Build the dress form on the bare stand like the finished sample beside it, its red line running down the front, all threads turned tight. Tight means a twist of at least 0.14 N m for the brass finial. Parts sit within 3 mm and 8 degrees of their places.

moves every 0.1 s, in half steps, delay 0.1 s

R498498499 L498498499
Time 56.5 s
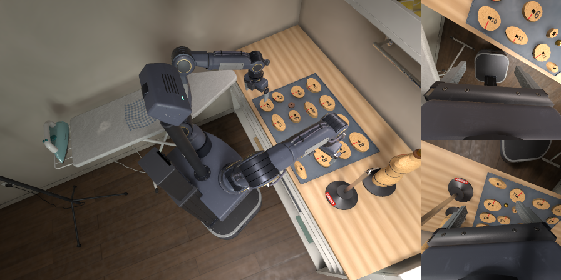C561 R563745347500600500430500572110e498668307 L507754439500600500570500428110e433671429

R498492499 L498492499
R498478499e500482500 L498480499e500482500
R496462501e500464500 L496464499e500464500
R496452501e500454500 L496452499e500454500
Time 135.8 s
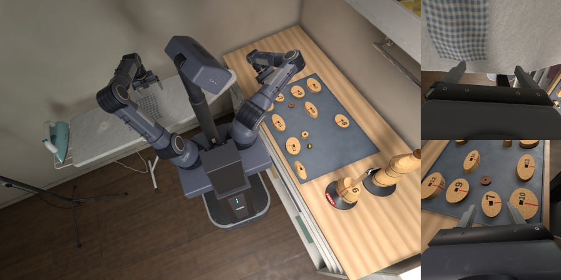C561 R537800479548564440422500438068e553726460 L366743454500600500595500532110e374658380

hold
hold
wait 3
R506508487
R514520476
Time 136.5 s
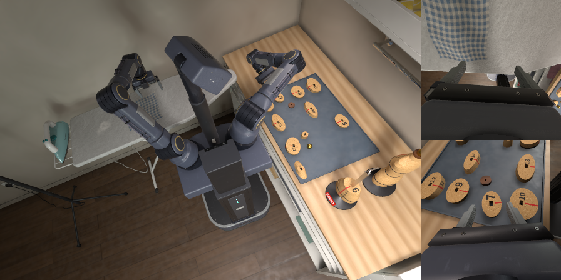C561 R538800479548564440422500438068e553726459 L366743454500600500595500532110e374658380

R521534469
R524540468
R517540475
R510534485
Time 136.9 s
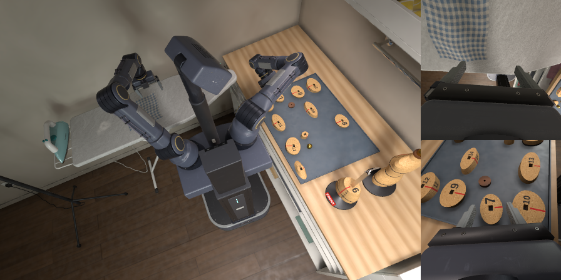C561 R541806474548564440422500438068e556729457 L366743454500600500595500532110e374658380

R502518494
hold
hold
R499498497500498500482
hold
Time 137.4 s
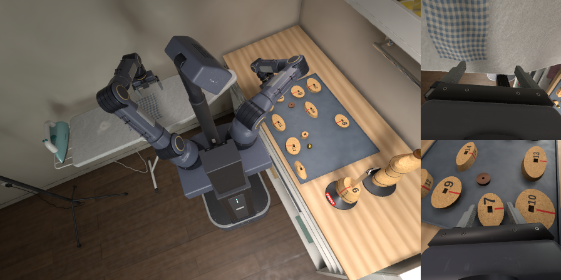C561 R543811472548564440422500438068e557731456 L366743454500600500595500532110e374658380

R499498497500500500500
hold
hold
hold
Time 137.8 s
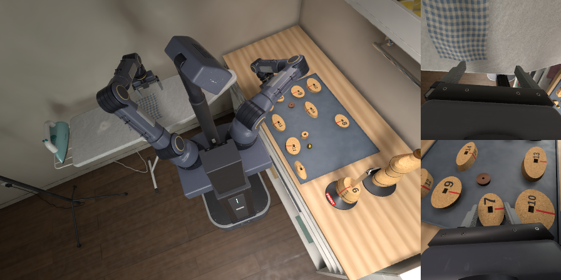C561 R543811472548564440422500438055e557731456 L366743454500600500595500532110e374658380

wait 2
R501478496
R505454489
R516428470501500503500
R526414450503502507500
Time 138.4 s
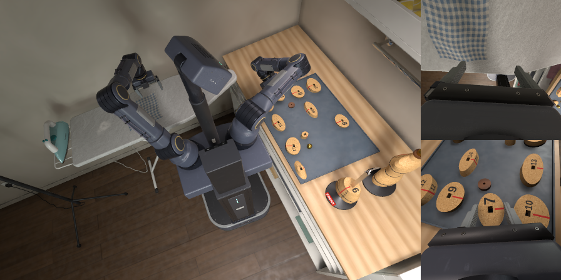C561 R544805470548564440422500437055e558728455 L366743454500600500595500532110e374658380

R538412427507504512500
R542418413509508518500
R543426404512510525500
R542432403511512529500
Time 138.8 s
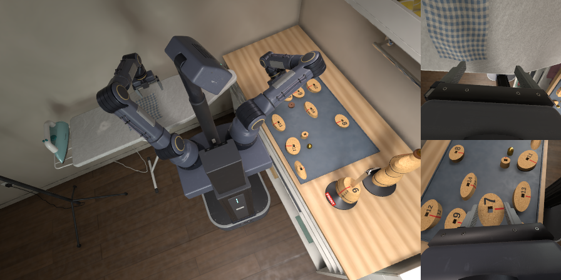C561 R552787455539573443420495440055e567709436 L366743454500600500595500532110e374658380

R538438405509512530500
R538442405506510531500
R538442400500510529500
R539440396496510524500
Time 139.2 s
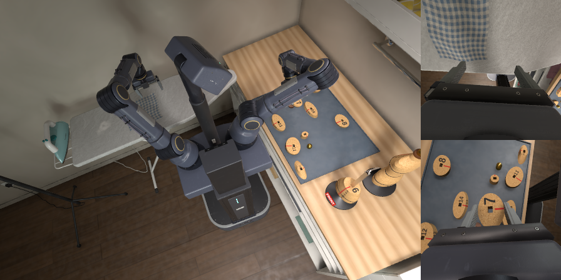C561 R560775435517582446419481445055e566688404 L366743454500600500595500532110e374658380

R541436390489510519500
R541434385484508516500
R542432384481508511500
R542430384479508503500e434452458
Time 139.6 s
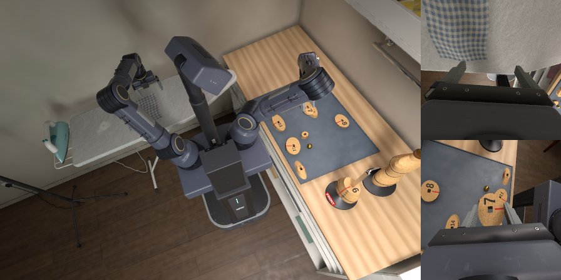C561 R569761412502579439419466452055e555676384 L366743454500600500595500532110e374658380

R540432387480506494500e426448474
R537432388482504488500e429460466
R537432388486504481500e436480445
R537430388489506473500e440494425
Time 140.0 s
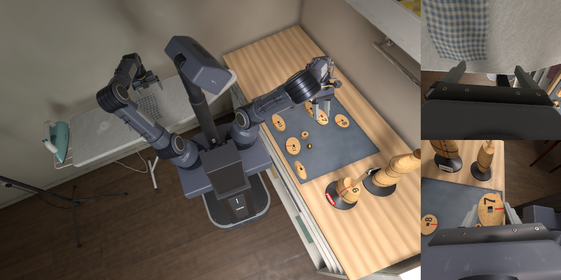C561 R577747389503571429416464460055e540667375 L366743454500600500595500532110e374658380

R537428385494506467500
R536426382497506462500e411496425
R532426384501504462500e406502432
R531424383502502465500e413514429
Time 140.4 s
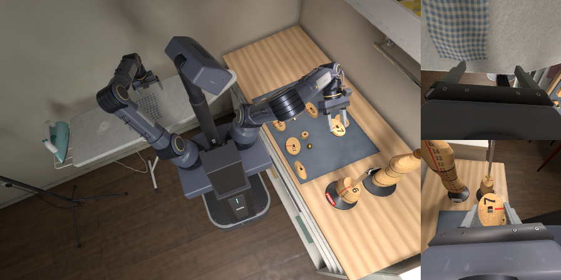C561 R585732366517566427408484465055e525666359 L366743453500600500595500532110e374658380

R525434391502502475500e432522437
R522444404503502485500e448520455
R516458426e466514472
R509472451499500497500e481508485
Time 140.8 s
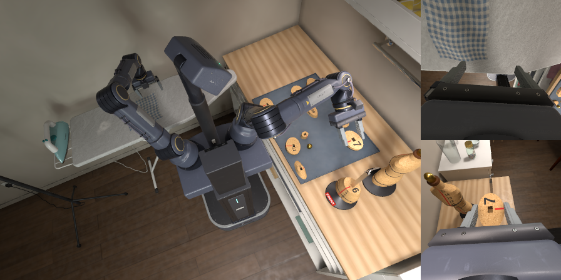C561 R590719344526565429406500466055e510669346 L366743453500600500595500532110e374658380

R505486475
hold
R500500500
hold
hold
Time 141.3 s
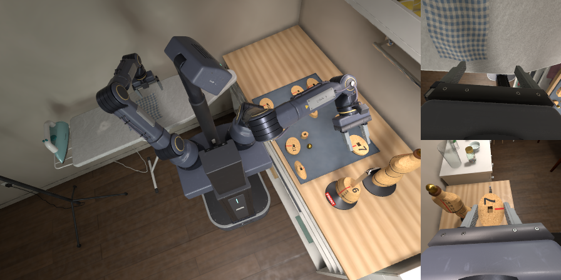C561 R591716340526564428406500466055e507670344 L366743453500600500595500532110e374658380

hold
hold
R501502503
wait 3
R506500480
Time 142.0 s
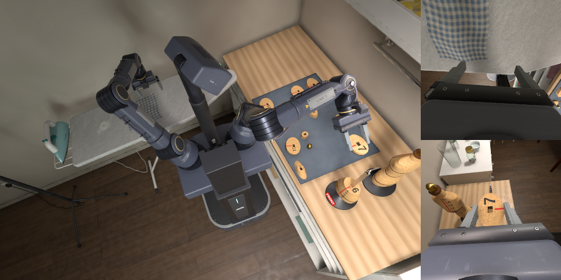C561 R591717340526564428406500466055e508670345 L366743453500600500595500532110e374658380

R514502458
R523504434e499518480
R528504420e502522475
R526510419e504524473
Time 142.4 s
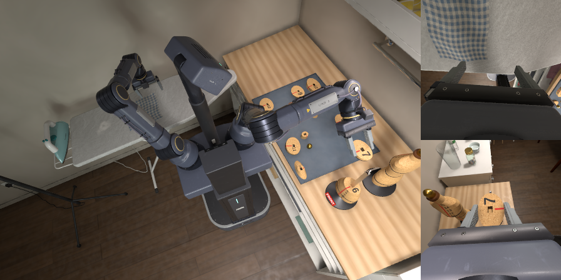C561 R594717332526565428406500466055e508672343 L366743453500600500595500532110e374658380

R522516432e505520479
R515520457e506516485
R508522481e505512489
R502524494
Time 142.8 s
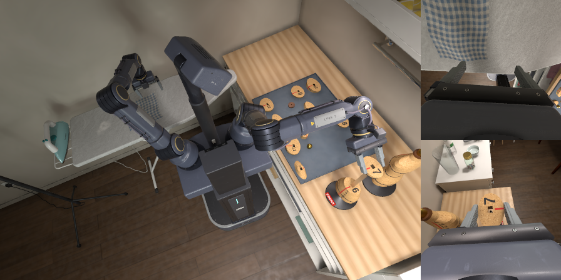C561 R598720318526565428406500466055e509676338 L366743453500600500595500532110e374658380

R499526497
R500524500
R499526502
R499528502
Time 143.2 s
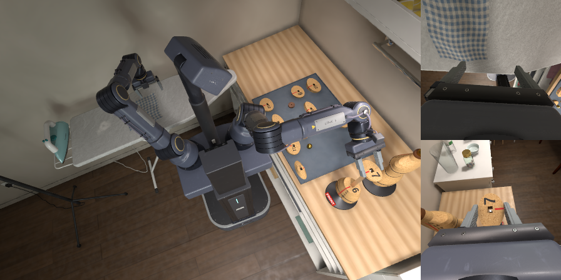C561 R599725317526564428406500466055e509678337 L366743453500600500595500532110e374658380

R500532500
R500548500e511516488
R500566500e517524482
R500588500e523532480
